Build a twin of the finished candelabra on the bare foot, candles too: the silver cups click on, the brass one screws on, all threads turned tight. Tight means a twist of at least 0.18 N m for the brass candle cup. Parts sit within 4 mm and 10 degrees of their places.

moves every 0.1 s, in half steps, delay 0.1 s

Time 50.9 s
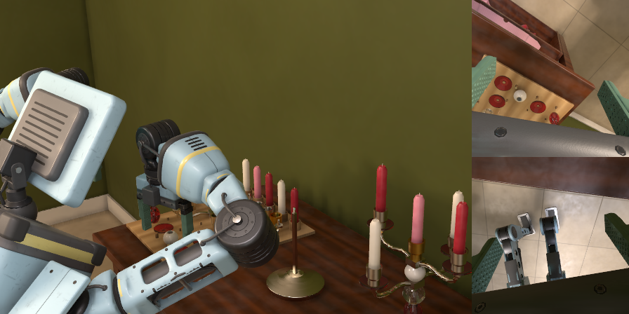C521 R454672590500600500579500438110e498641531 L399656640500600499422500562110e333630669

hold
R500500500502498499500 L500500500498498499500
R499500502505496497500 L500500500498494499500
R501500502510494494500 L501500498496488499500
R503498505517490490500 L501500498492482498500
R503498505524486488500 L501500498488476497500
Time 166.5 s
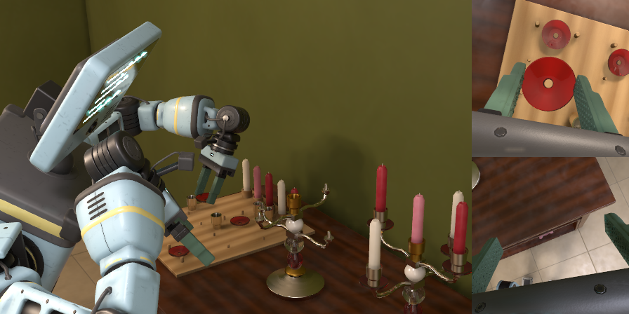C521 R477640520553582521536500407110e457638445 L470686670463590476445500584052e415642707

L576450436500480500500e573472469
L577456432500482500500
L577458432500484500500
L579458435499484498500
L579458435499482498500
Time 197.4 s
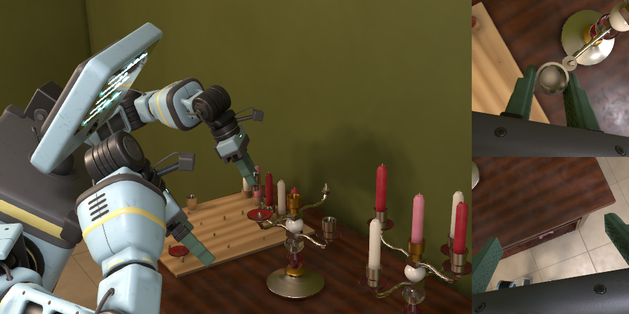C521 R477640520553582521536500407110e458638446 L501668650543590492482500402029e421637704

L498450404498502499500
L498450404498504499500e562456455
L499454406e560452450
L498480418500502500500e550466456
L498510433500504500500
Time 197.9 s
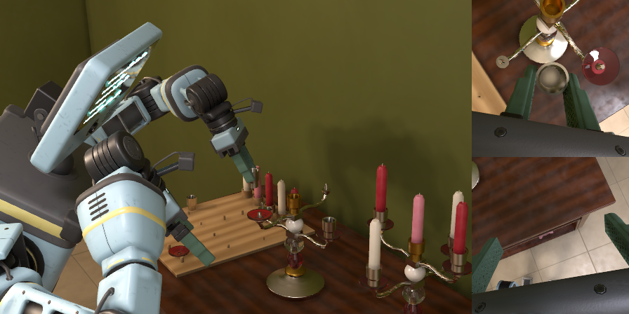C521 R477640520553582521536500407110e457638446 L501654624543590491479500402029e439626693

L499526460
L499528487
L500518500
hold
hold
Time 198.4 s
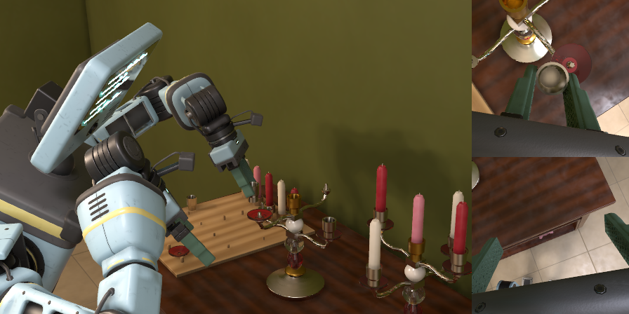C521 R477640521553582521536500407110e458638446 L500659614543590490478500403029e445625689

hold
L505500491
L508500479
L514502466
L517504461
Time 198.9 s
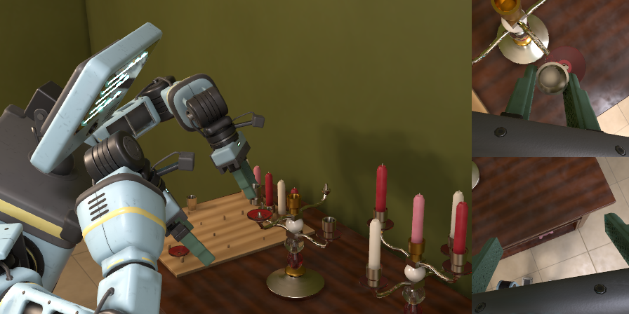C521 R477640520553582521536500407110e457638446 L501659611543590490477500403029e446625687

L512512472
L506518487
L502520499
L500516500
L500508500
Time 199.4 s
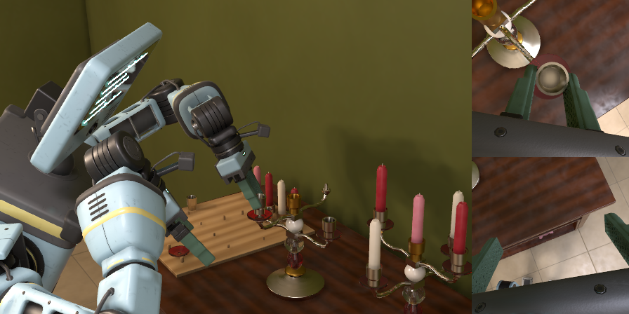C521 R477640520553582521536500407110e457638446 L504663606543590490478500403029e451625683

hold
hold
L500512500
L500518500
L500520500
L500522500
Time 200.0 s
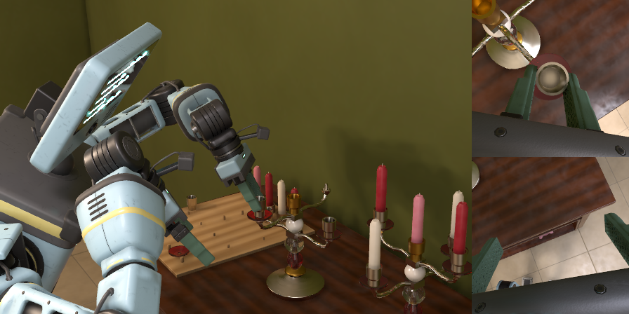C521 R477640520553582521536500407110e457638446 L504664606544589490478500403029e451626683

L500522500
hold
hold
L500510500
L500504500e501494496
L500500500e498490499
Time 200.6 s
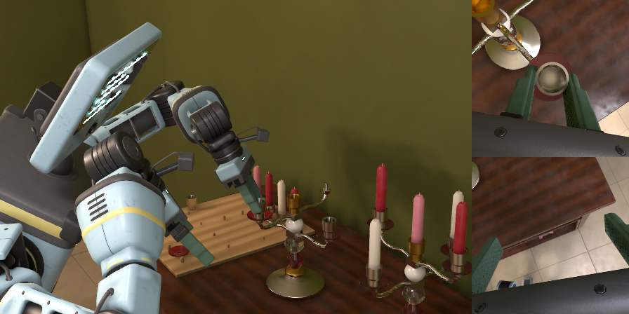C521 R477640520553582521536500407110e457638446 L504665606544589490478500403029e451627683

L500496500
hold
hold
L500496500500500500518
hold
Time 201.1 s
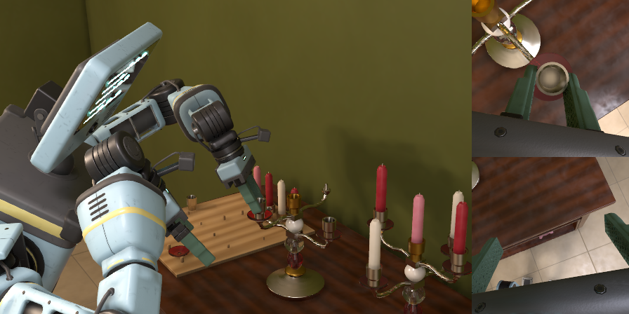C521 R477640520553582521536500407110e457638446 L504665606543590490478500403038e451626683

hold
hold
L500494500
L498482501
L492478508500504500522
L479488521500512500500
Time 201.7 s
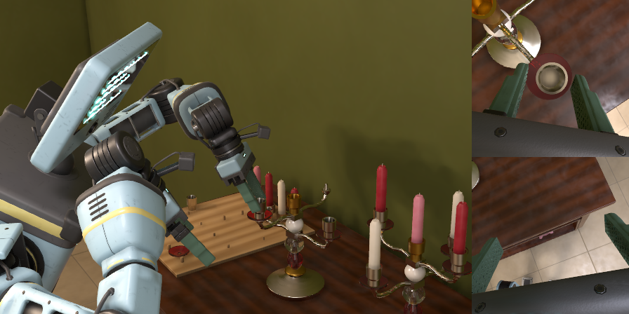C521 R477640520553582521536500407110e457638446 L503663606543590490478500403047e451625683

L464512540500522500500
L449540554500530500500
L441556562500534500500
L440558564500536500500
L438560564499536502500
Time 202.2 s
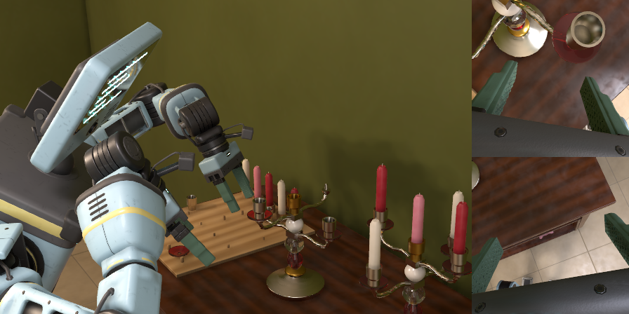C521 R477640521553582521536500407110e457638446 L493668618540590481457500410069e436632696

L438560564499536502500
L438560566499536502500
L438560566500536500500
L436560565502538501500
L437558563501536502500
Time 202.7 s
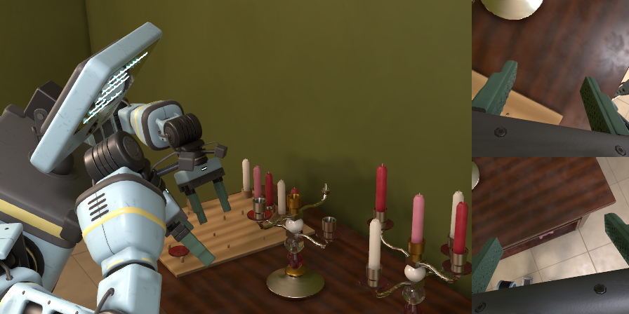C521 R477640520553582521536500407110e457638446 L476685636531590468429500430069e406644709

L438558566499536502500
L438560566500536500500e408514495
L439558562500536500500e421514492
L444550557500532500500e437508488
L456540546502526501500e455502491
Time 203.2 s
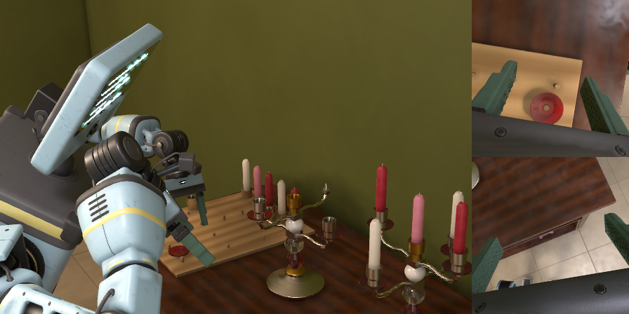C521 R477640520553582521536500407110e458639446 L459701654519590460410500457069e379648709

L470530533502518501500
L484516518500510500500
hold
hold
hold
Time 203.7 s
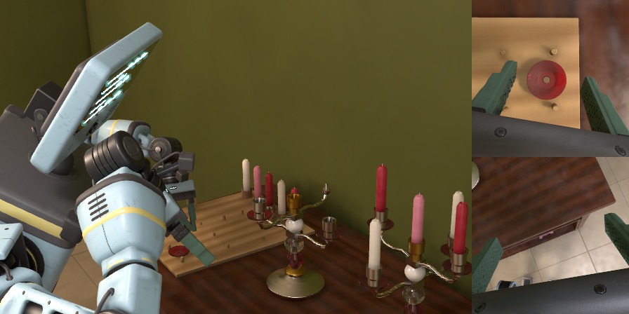C521 R477640520553582521536500407110e457638446 L452708662513590458404500471069e371648707

hold
L498508499
L498518499
L498534501
L499548502
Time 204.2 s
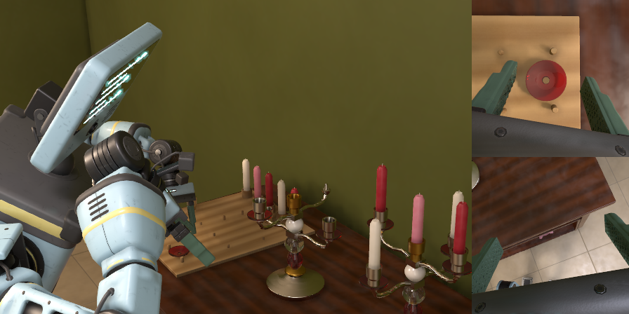C521 R477640520553582521536500407110e457638446 L452711661513590458404500471069e371648707

L500546500
L500538500502500501500
L500528500
L500518500
hold
